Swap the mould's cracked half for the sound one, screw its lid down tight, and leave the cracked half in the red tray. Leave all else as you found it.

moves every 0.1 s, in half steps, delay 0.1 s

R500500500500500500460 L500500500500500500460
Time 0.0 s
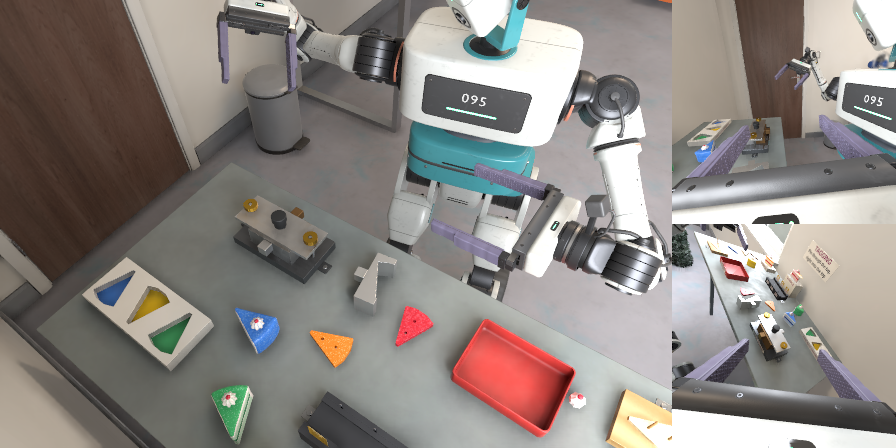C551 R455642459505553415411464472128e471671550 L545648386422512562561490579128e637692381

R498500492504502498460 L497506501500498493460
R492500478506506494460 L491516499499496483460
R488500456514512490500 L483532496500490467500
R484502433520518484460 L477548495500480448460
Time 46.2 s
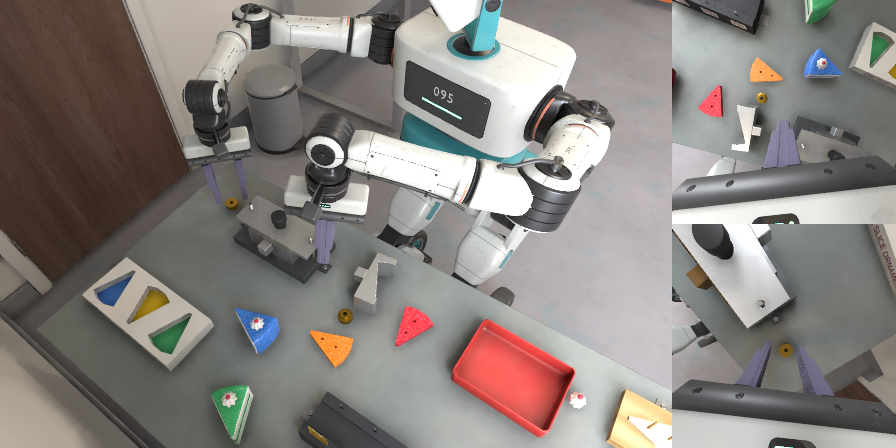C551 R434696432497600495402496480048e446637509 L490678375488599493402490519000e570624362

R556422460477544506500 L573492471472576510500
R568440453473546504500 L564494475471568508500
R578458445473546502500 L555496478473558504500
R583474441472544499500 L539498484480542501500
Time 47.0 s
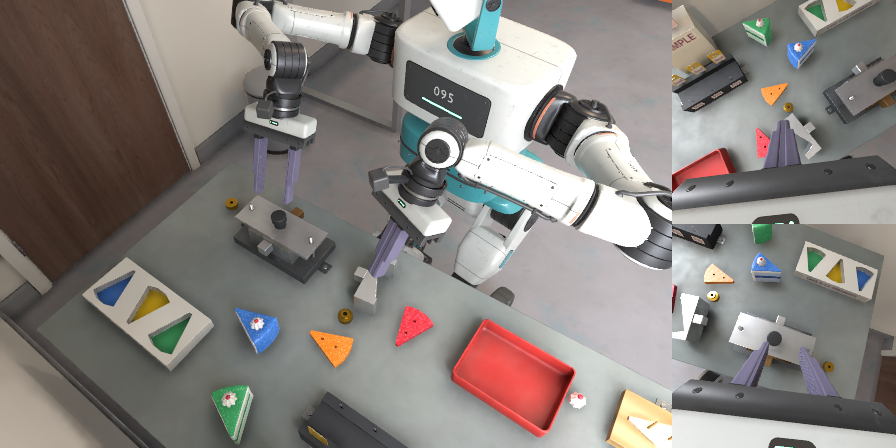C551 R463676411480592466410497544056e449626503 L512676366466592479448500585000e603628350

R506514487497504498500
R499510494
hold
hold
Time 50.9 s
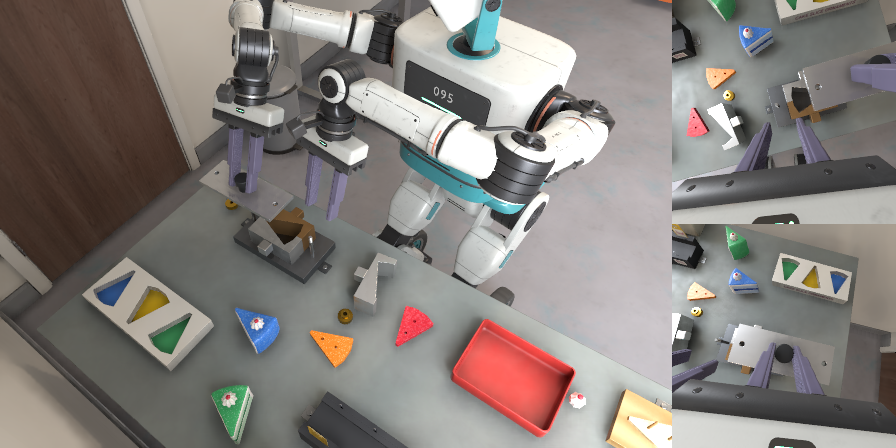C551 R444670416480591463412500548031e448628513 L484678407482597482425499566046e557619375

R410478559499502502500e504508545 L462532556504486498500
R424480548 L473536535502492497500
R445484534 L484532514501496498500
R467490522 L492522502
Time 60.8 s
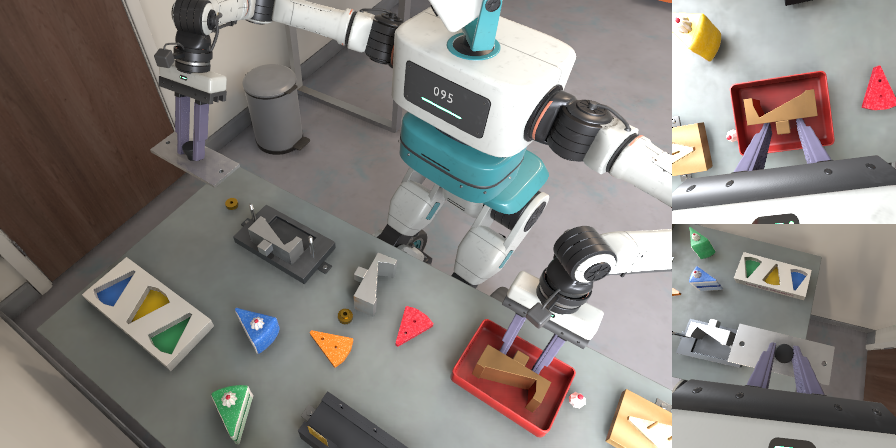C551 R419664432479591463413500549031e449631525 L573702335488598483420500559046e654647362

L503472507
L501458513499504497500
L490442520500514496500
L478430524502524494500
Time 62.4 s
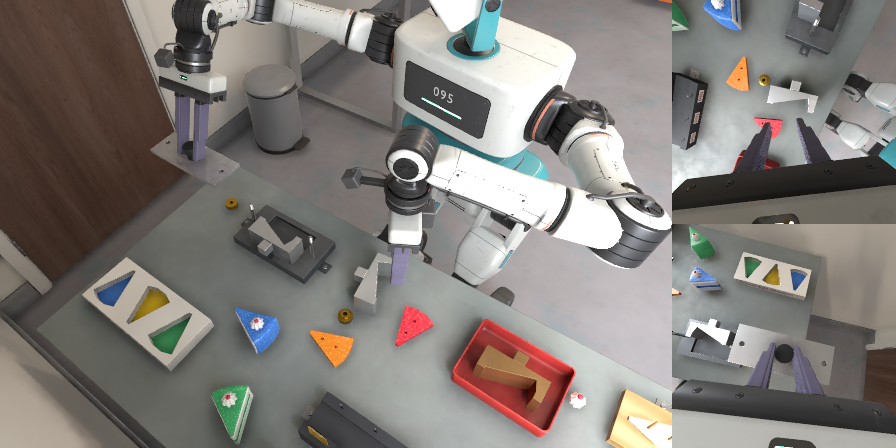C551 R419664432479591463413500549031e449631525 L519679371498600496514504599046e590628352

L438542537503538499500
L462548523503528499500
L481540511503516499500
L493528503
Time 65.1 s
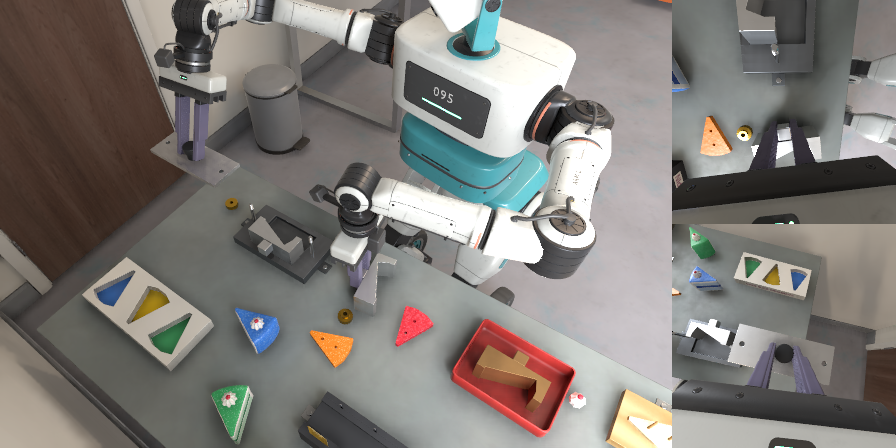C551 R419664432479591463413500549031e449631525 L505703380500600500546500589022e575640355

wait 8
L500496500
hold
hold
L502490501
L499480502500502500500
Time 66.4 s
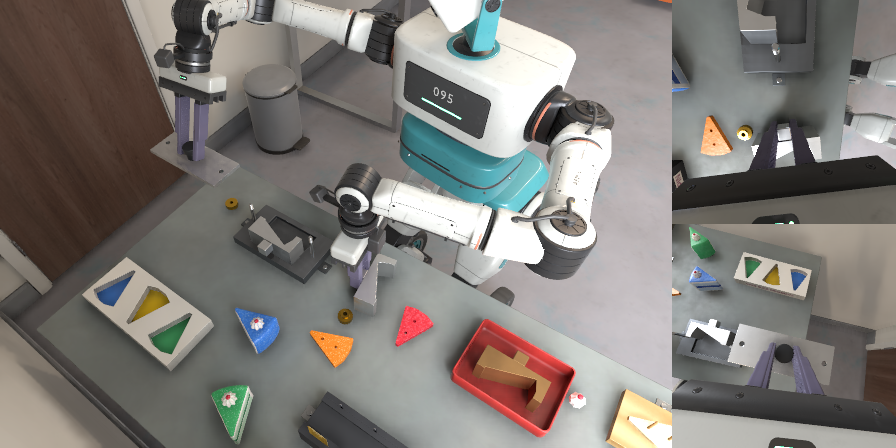C551 R419664432479591463413500549031e449631525 L505703380500600500546499589022e576640355

L496462507499512502500
L491444513498524499500
L483424527498542499500
L473410538500562500500
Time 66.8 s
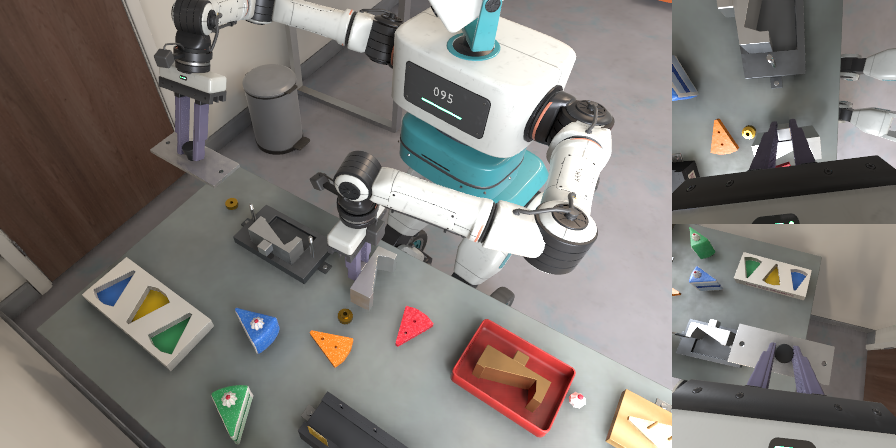C551 R419664432479591463413500549031e449631525 L504696381500600500554500584022e574637356

L465414551500578500500e452454541
L454428563498586499500e445444555
L446448577498590499500e436454566
L439470584500590500500e430478572
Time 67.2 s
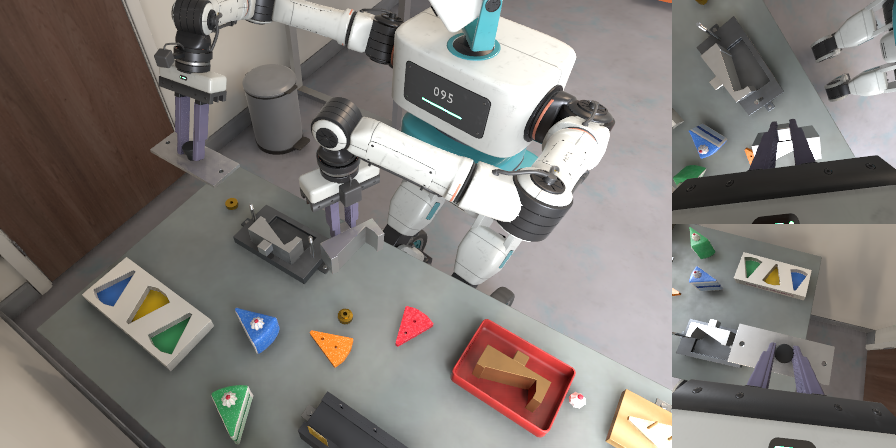C551 R419664432479591463413500549031e449631525 L496678392500600500591499542022e564627365

L435490589500590500500e429496578
L435504589499588502500e435504579
L442522575499576502500
L455538555499560502500
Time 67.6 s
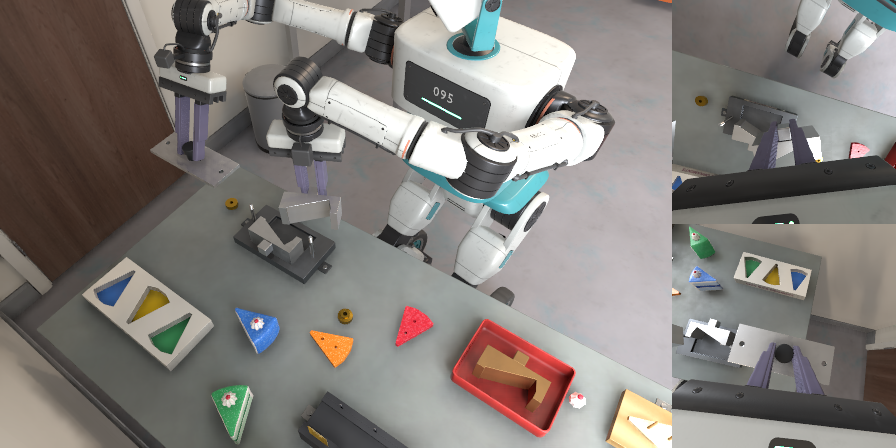C551 R419664432479591463413500549031e449631525 L482675411501600500597499475022e548624382

L470554528499540502500
L482562510499524502500
L489558498
L494550494
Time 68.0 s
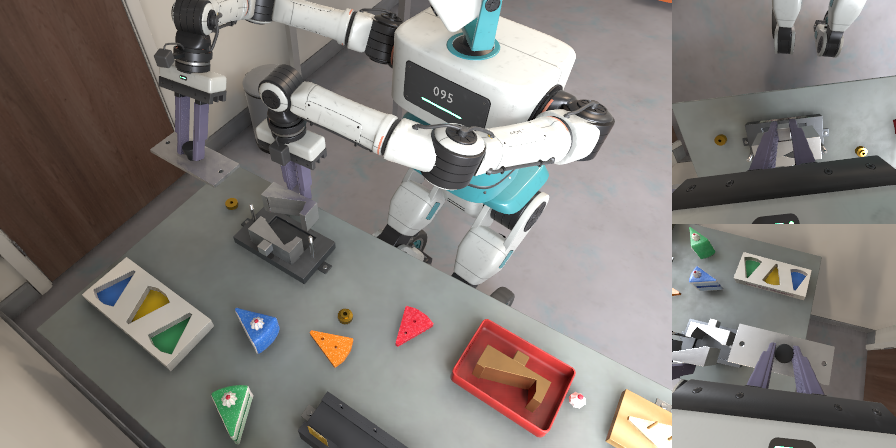C551 R419664432479591463413500549031e449631525 L474686419501600499583499444022e541631390

L497536493
L499524494
L499512497
hold
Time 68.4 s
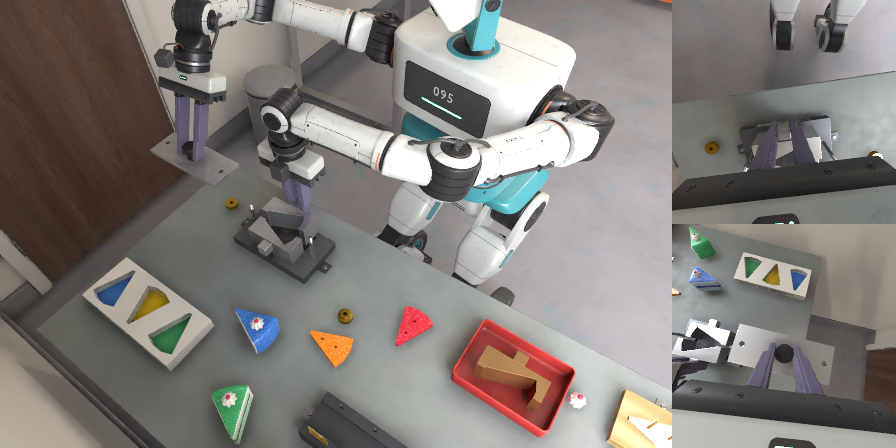C551 R419664432479591463413500549031e449631525 L473696418501600499582499443022e541635388

L500498500
hold
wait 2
L498498496499502502500
L494498491500502504500
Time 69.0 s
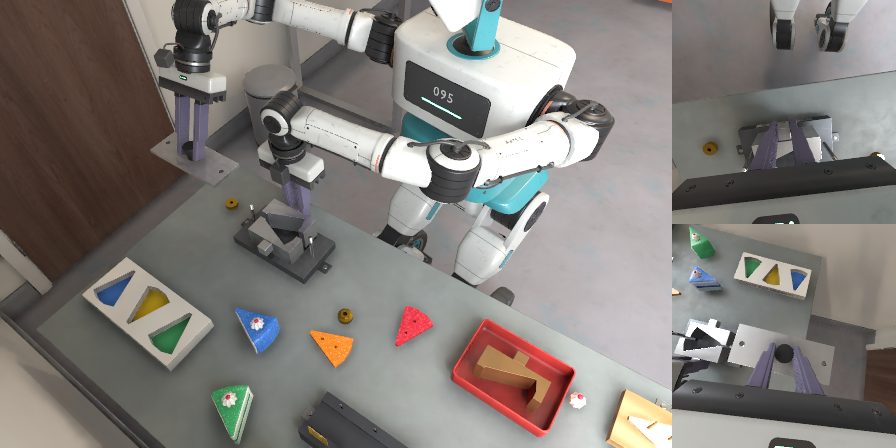C551 R419664432479591463413500549031e449631525 L473696418501600499582499443022e541636388

L494502494
L498504499
L500506500
L502506501
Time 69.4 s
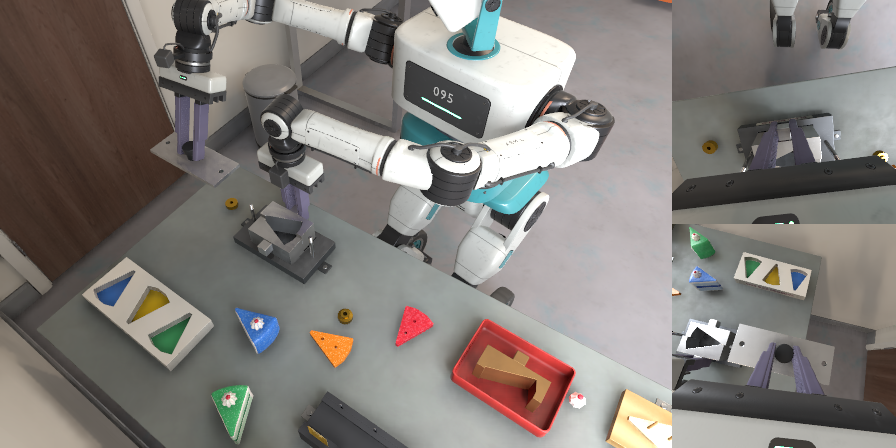C551 R419664432479591463413500549031e449631525 L472698417499600499582500443022e541636387

L500506500
L500504500
L500502500
hold
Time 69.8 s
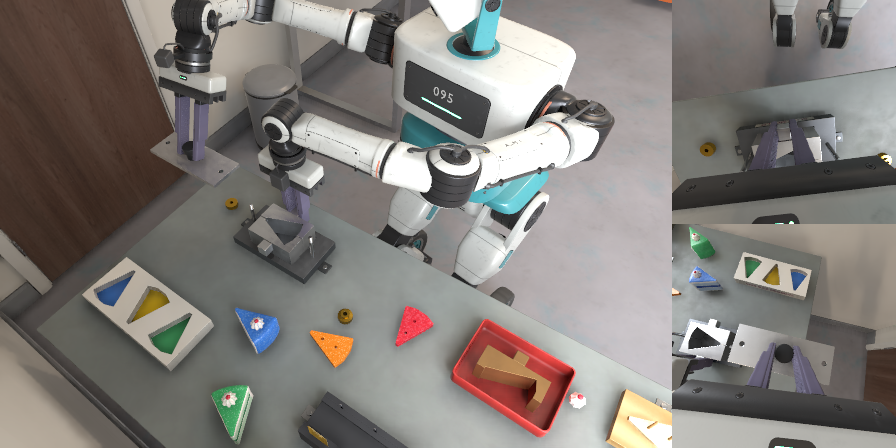C551 R419664432479591463413500549031e449631525 L472699417499600499582500443022e541637387

L501498498
hold
L500500500500500500525
L500500500
hold
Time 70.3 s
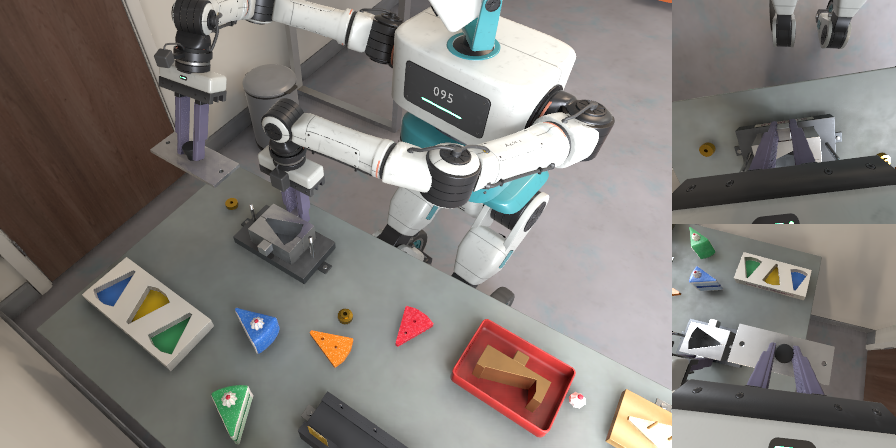C551 R419664432479591463413500549031e449631525 L472700417500600499582500443022e541638387

hold
hold
hold
hold
L502494501
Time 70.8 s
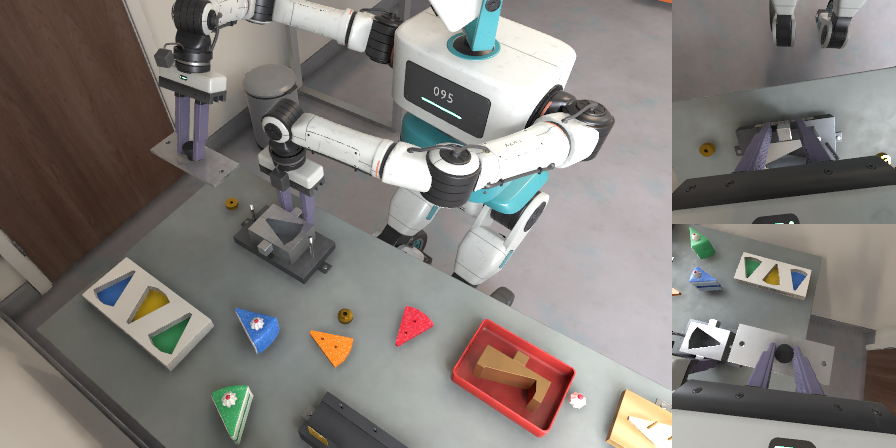C551 R419664432479591463413500549031e449631525 L472700417500600499582500443047e541638387

L502486501
L503472499500498500500
R503498499 L506458499500490500500
R512500493 L512442489499476502500
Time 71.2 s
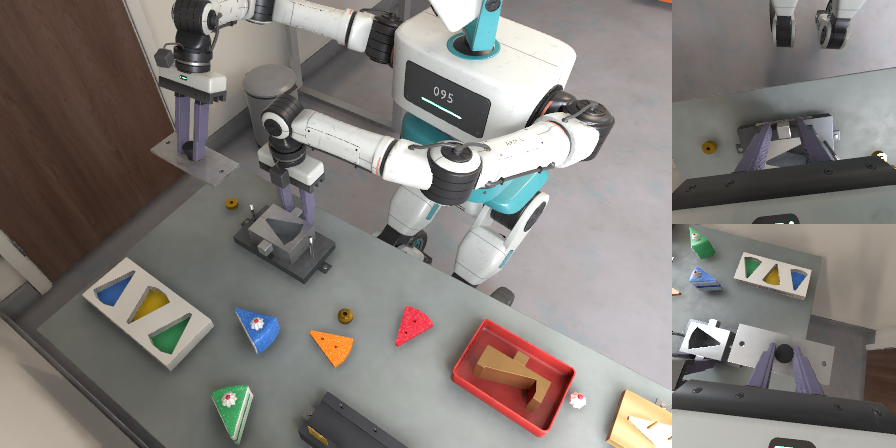C551 R419664432479591463413500549031e449631525 L472696417499600499582500443047e541636387

R527502484 L521434475495460504500
R548508469 L534438458494440506500
R568514458 L547448442495426508500
R584516447 L556464424495418511500
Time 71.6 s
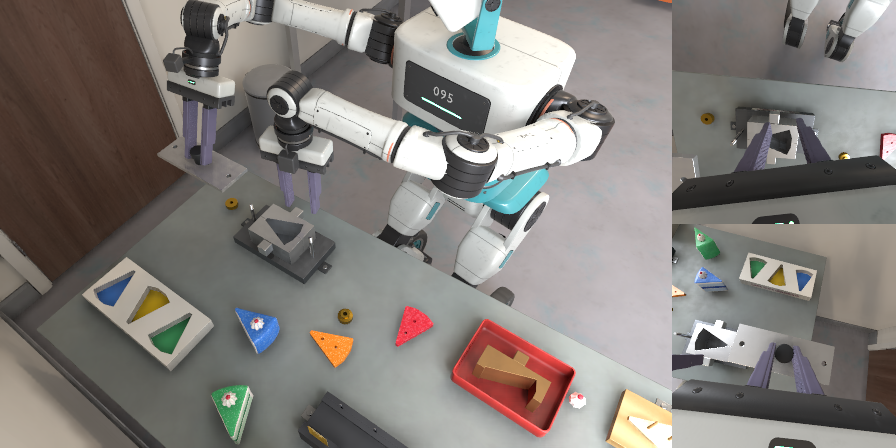C551 R425666428479590463413500549031e448630523 L477683412497600496596501471047e546628383

R597518438501498498500e499482450 L564480415497414512500
R600520436 L568490413499414513500
R599522438 L569492411499416513500
R588524445 L567494410497416515500
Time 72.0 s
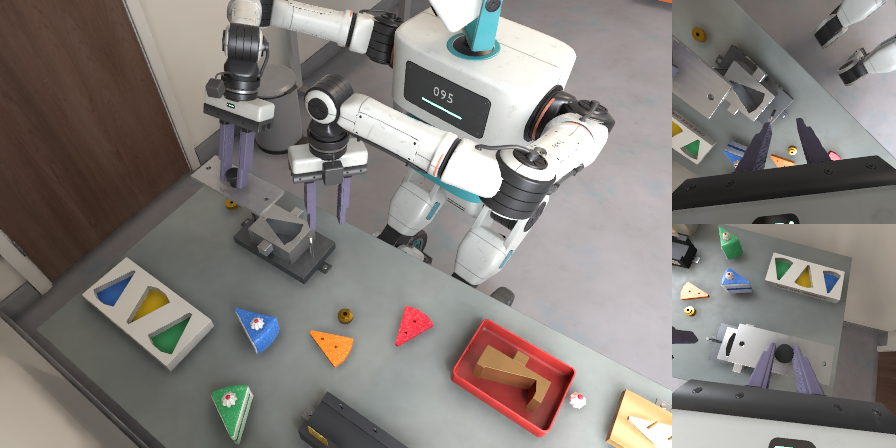C551 R445670415479591464413500549031e448627512 L491677394492599489593511534047e563624367

R575528453 L568494408499416516500
R554530468 L570494409503416518500
R532528480 L569494411501416520500
R513520491 L567494410503416521500e594502472
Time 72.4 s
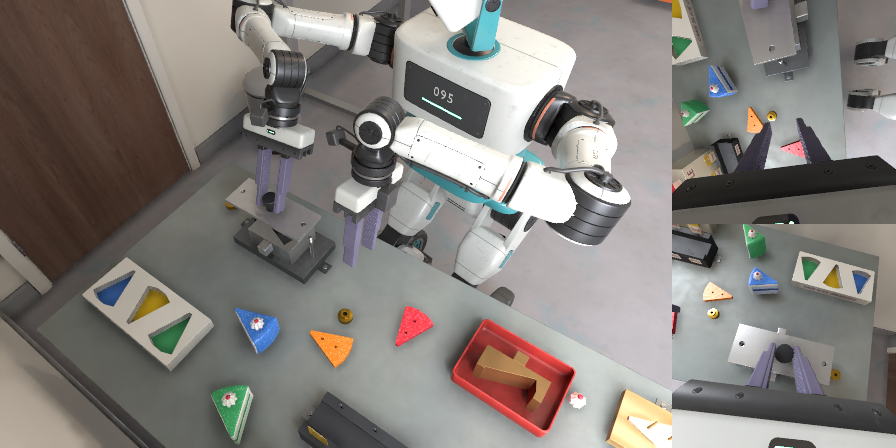C551 R462677405479591463413500549031e449627499 L506676374487598483552521583047e583623356

R504514498 L567494410504416524500e597504479
R502508501 L569494411504418524500
L569494411505418525500
L567492410506418528500
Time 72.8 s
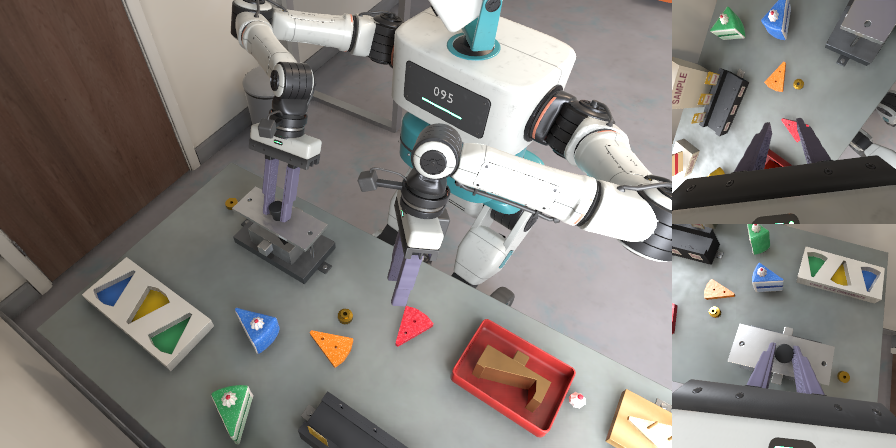C551 R464681404480591463412500548031e449628498 L522675354483595476488523597047e605625351

R500498500 L567492410508422529500
L561494420506430528500
L552496434506440523500
L537496453504458517500
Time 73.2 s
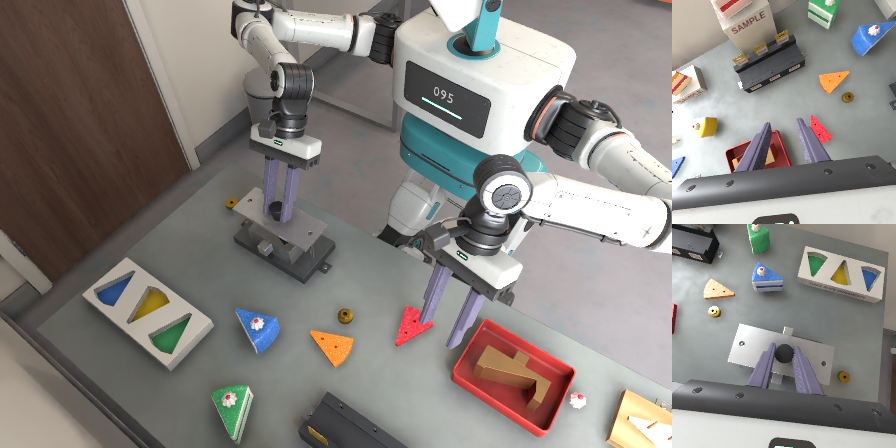C551 R464681404480591463412500548031e449628498 L537673334478593469432508573047e624631351

L522498469501474510500
L509500487501488503500
L502500497
L500500500500500500500
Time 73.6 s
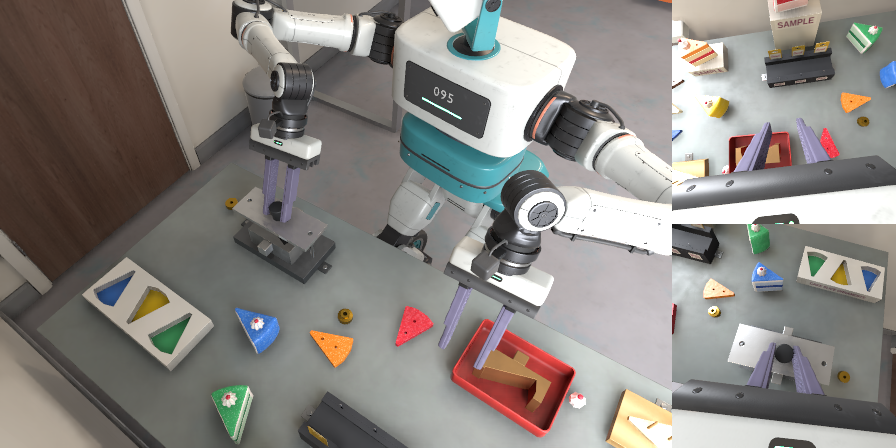C551 R464681404480591463412500548031e449628498 L542673327477591467417500556047e630633352

hold
hold
hold
R499500502
R499502502
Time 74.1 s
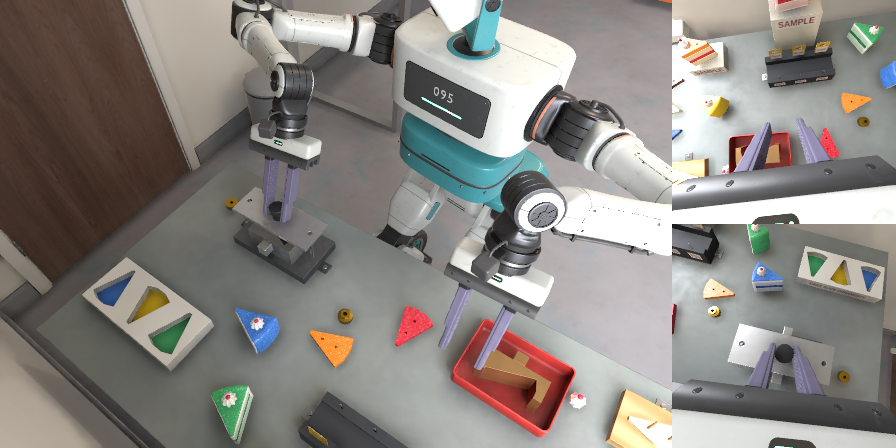C551 R464681404480591463412500548031e449628498 L542673327477592467417500556047e630633352

R500504500
R500506500
R502508501
R502508501
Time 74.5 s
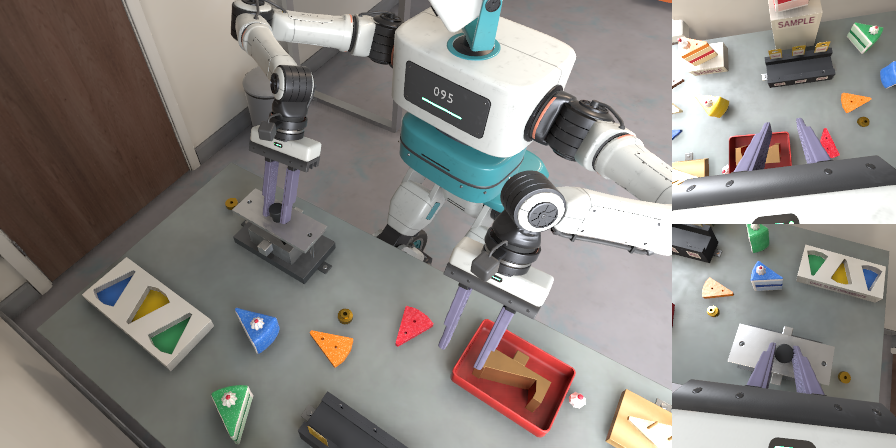C551 R463683404480591463413500548031e449629498 L542673327477592467417500556047e630633352

R500506500
R500504500
hold
R502498501501500503500
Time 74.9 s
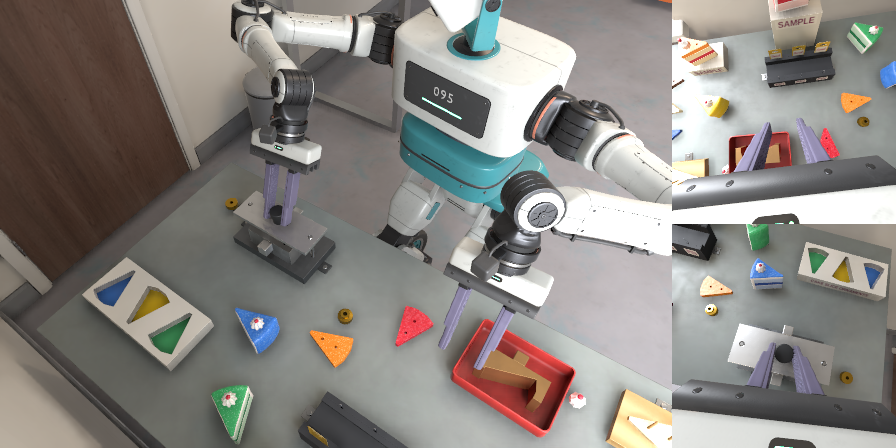C551 R463684404480591463412500548031e449629498 L542673327477592467417500556047e630633352

R500496500
R500496500500500500500
hold
hold
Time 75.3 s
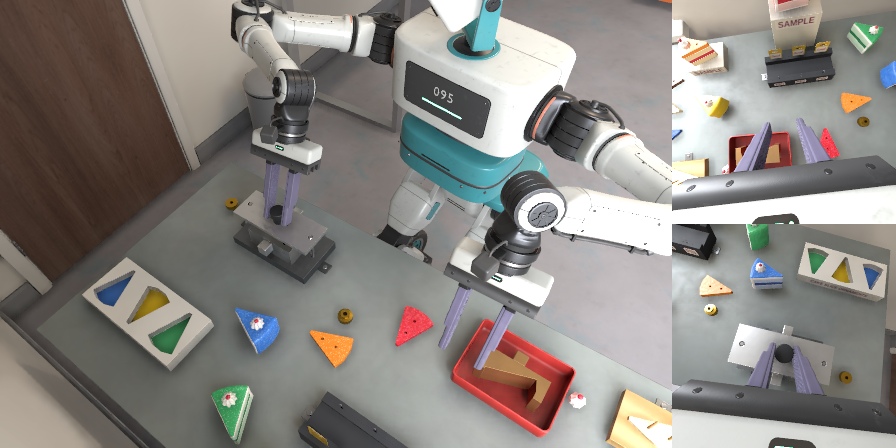C551 R463684404479591464413499548031e449629498 L542673327477592467417500556047e630633352

R500502500
R500508500498500499500
R502510501
R502512501e500500500
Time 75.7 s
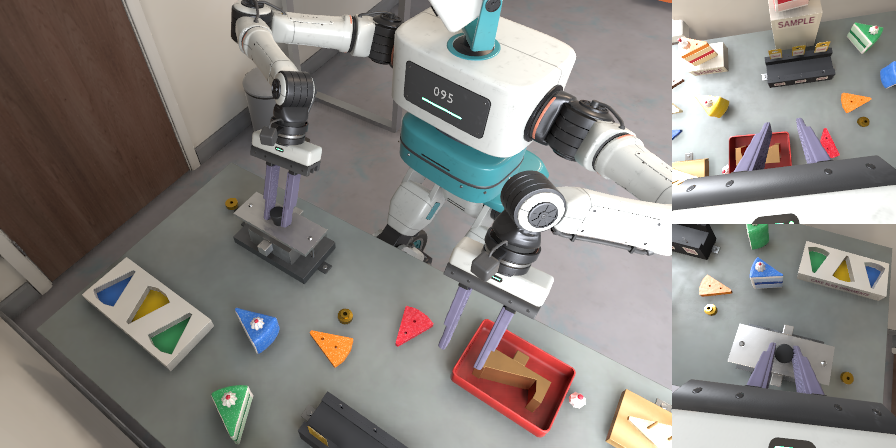C551 R463685404480591463413500548031e449630498 L542673327477592467417500556047e630633352

R500512500e500498500
R500510500
hold
hold
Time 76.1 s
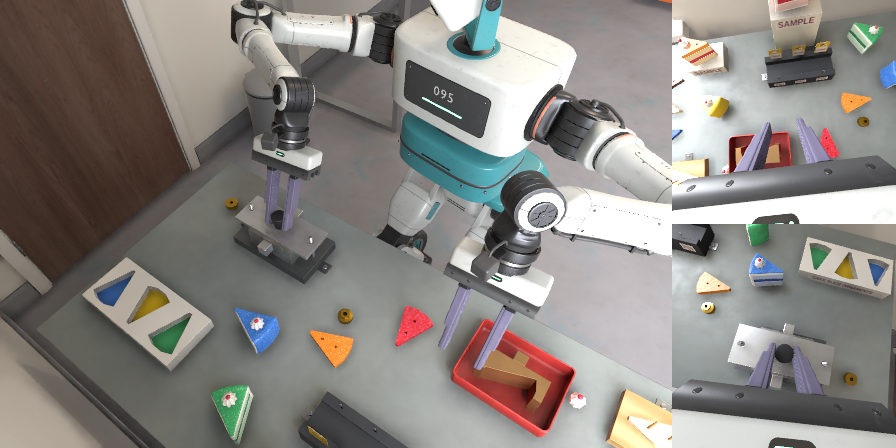C551 R463688404480591463413500548031e448630498 L542673327477591467417500556047e630633352

R500500500
hold
R500502500500500500525
hold
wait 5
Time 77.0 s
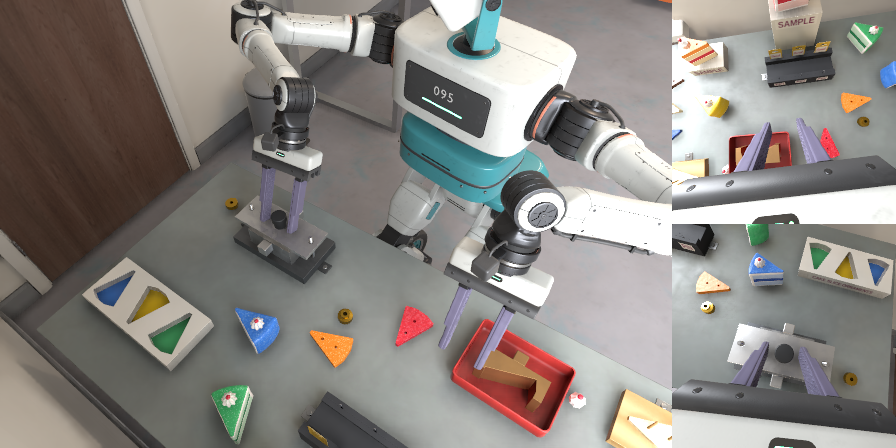C551 R463688404480591463413500548056e448630498 L542673327477592467417500556047e630633352

R501494503
R504488505
R508476505
R513466501503498499492
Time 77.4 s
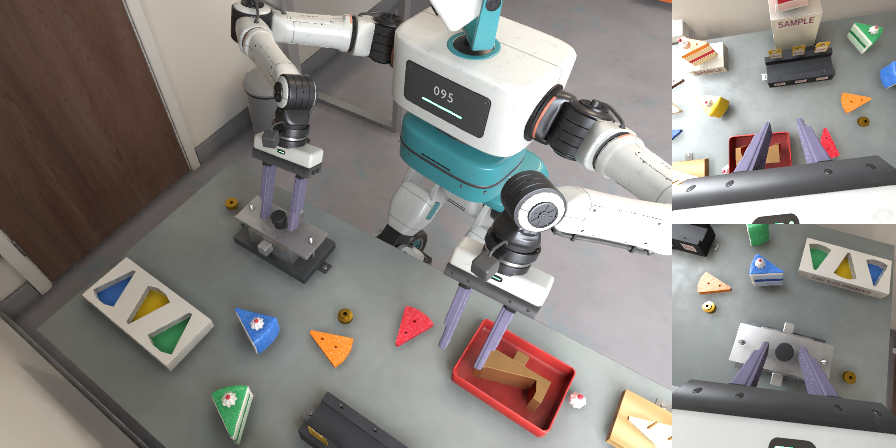C551 R464686405480591463413500548056e448630498 L542673327477591467417500556047e630633352

R524464485506492499500
R535468463508488498500
R549478439511484498500 L500500500
R559488419513480499500
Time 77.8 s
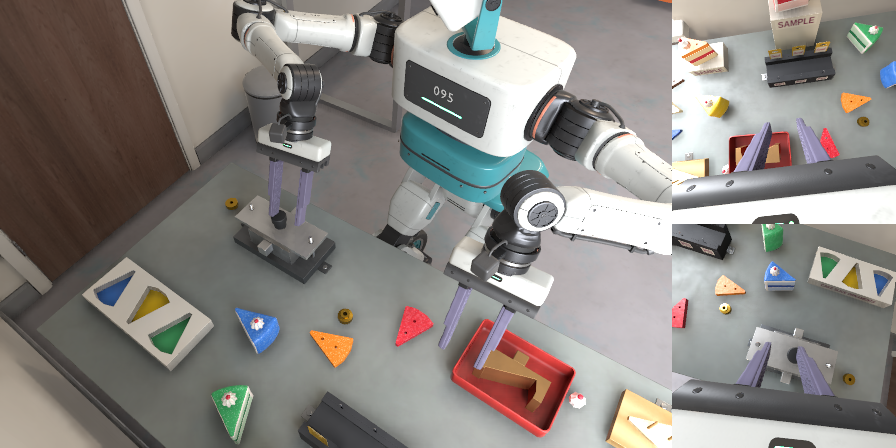C551 R470679399483593466409499542048e451626492 L542673327478591466417500556047e630633352

R565498411513478499500
R567502407511476498500
R563514410512476496500
R559528416510476495500
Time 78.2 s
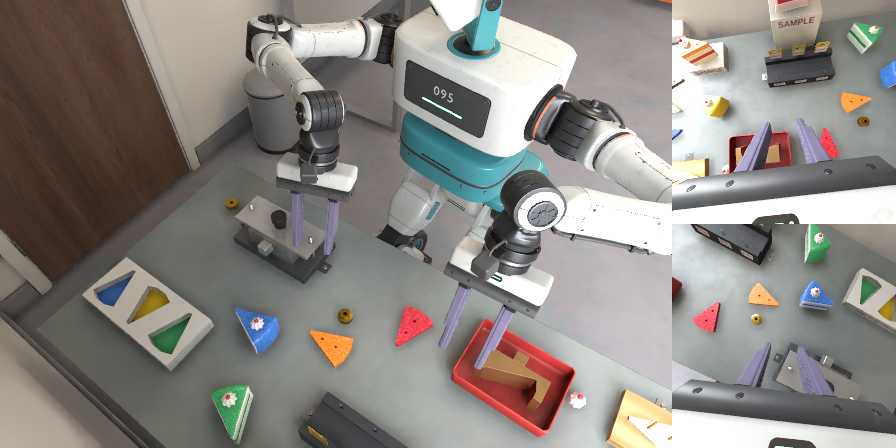C551 R485679380490596474403497526048e462624469 L542673327478591466417500556047e630633352

R551548428509478497500
R541564441508478495500
R528570456505482496500
R516564472504488498500
